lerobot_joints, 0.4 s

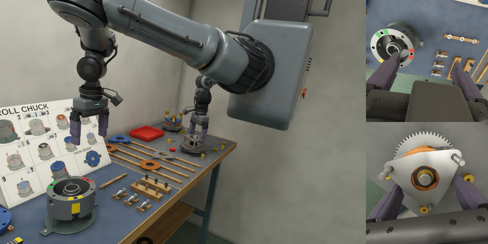R joints 97 67 -124 118 -64 -10 -102, 364 -354 938, 0 0 -100, 87 -50 0, 90. L joints 116 51 -123 113 -72 10 149, 447 294 1074, 0 0 -100, 0 -100 0, 94. Torso joints 589. Base. Camera -132 829 1376, 43 -86 -28, -87 -48 14
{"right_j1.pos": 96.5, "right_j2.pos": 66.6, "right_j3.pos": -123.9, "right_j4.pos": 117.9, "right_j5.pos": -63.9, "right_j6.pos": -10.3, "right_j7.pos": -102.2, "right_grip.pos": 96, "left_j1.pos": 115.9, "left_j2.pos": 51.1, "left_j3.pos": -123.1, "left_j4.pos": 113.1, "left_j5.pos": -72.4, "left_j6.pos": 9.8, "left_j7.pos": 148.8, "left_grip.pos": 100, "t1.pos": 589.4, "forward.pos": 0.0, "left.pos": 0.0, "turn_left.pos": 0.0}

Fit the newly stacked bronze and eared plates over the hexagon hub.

{"right_j1.pos": 91.2, "right_j2.pos": 65.5, "right_j3.pos": -122.7, "right_j4.pos": 115.0, "right_j5.pos": -60.6, "right_j6.pos": -12.4, "right_j7.pos": -104.2, "right_grip.pos": 85, "left_j1.pos": 115.9, "left_j2.pos": 51.1, "left_j3.pos": -123.1, "left_j4.pos": 113.0, "left_j5.pos": -72.4, "left_j6.pos": 9.8, "left_j7.pos": 148.8, "left_grip.pos": 100, "t1.pos": 589.5, "forward.pos": 0.0, "left.pos": 0.0, "turn_left.pos": 0.0}
